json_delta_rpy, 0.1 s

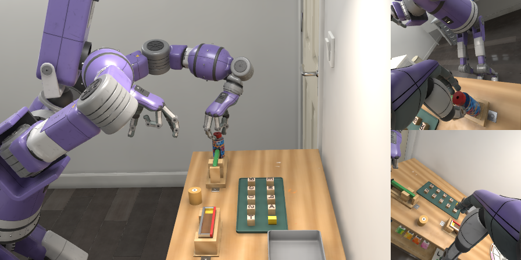R 355 -16 255, 0 0 -100, 100 0 0, 96, tips 15 -12 123, 24 105 124, 6 106 125, -10 40 66. L 505 288 112, 0 -1 -100, 73 69 -1, 34, tips 15 -23 124, 23 -71 126, 6 -71 126, -10 -40 66. Base. Camera 614 -1276 796, -11 91 -39, 99 8 -8

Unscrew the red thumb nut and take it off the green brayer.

{"left": {"position": {"x": -0.4, "y": 0.6, "z": 0.0}, "rotation": {"roll": 0.1, "pitch": 0.2, "yaw": -1.6}}}
